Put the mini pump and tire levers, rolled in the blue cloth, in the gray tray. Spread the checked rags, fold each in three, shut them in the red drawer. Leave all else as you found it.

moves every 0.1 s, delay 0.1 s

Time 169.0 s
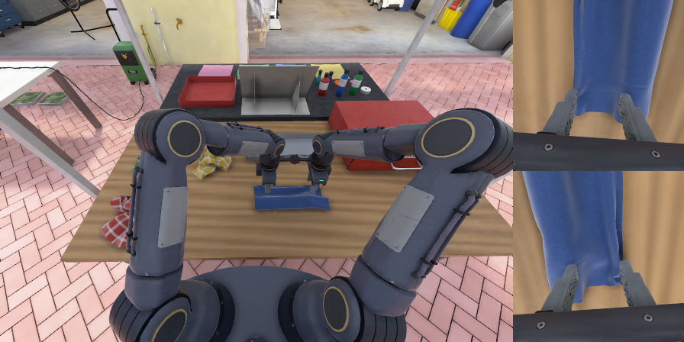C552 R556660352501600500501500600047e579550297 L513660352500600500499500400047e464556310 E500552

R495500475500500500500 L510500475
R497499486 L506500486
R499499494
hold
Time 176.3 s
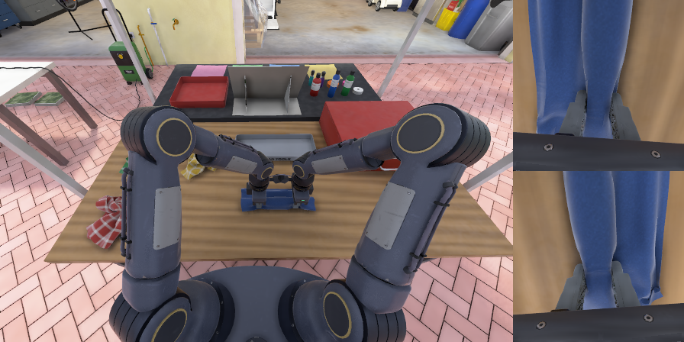C552 R539671340500600499501501600027e570551302 L503670341500600500499500400025e460554309 E500552

R483500498 L482499498 B501483500
R483500498 L482499498 B501483500
R484499498 L484500498 B501484500
R484499498 L484500498 B501484501
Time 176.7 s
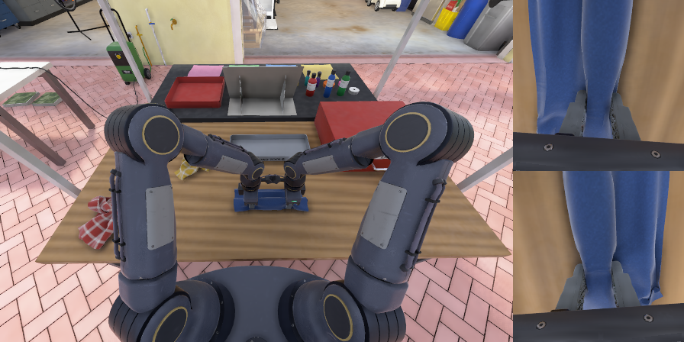C552 R533671340499600499501501600027e566551304 L496670340500600500499500400025e455553308 E500552

R486499498 L485499499 B501485500
R486499498 L486499499 B501487500
R488499498 L487500499 B501488500
R489500498 L489500498 B501489500
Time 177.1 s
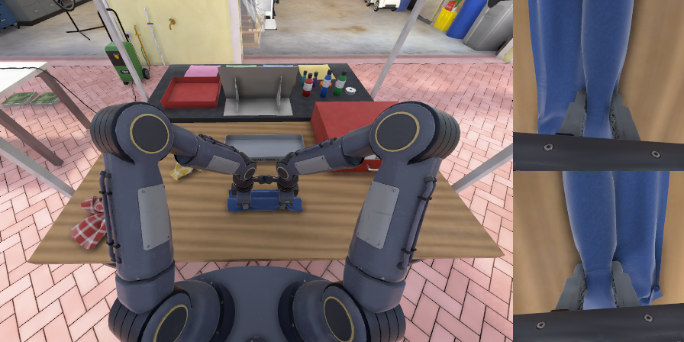C552 R527671340499600499501501600027e563552305 L490670340500600500499500400025e451552307 E500552

R491500498 L490500499 B501491500
R493499498 L492499499 B500493500
R494499499 L494499499 B500494500
R496499498 L496500499
